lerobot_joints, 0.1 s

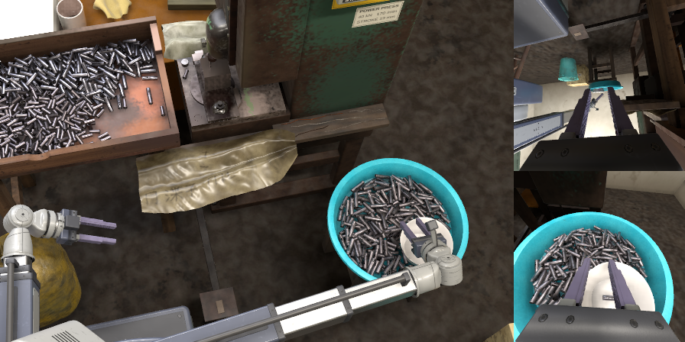R joints 85 150 150 50 -85 94, 299 -869 504, 77 -1 -64, -1 -100 0, 34. L joints -6 2 10 60 -93 -91, 427 -76 539, -14 -86 -50, 99 -16 0, 32. Torso joints 167. Camera -308 -213 2331, 42 -14 -90, -23 -97 4
{"right_j1.pos": 84.6, "right_j2.pos": 149.7, "right_j3.pos": 149.7, "right_j4.pos": 50.2, "right_j5.pos": -85.3, "right_j6.pos": 94.1, "right_grip.pos": 42, "left_j1.pos": -5.8, "left_j2.pos": 2.4, "left_j3.pos": 9.8, "left_j4.pos": 60.2, "left_j5.pos": -92.9, "left_j6.pos": -91.5, "left_grip.pos": 40, "t1.pos": 167.3}

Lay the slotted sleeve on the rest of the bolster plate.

{"right_j1.pos": 87.8, "right_j2.pos": 162.3, "right_j3.pos": 162.3, "right_j4.pos": 50.0, "right_j5.pos": -87.7, "right_j6.pos": 92.1, "right_grip.pos": 67, "left_j1.pos": -5.8, "left_j2.pos": 2.3, "left_j3.pos": 9.8, "left_j4.pos": 60.2, "left_j5.pos": -92.9, "left_j6.pos": -91.5, "left_grip.pos": 40, "t1.pos": 167.1}
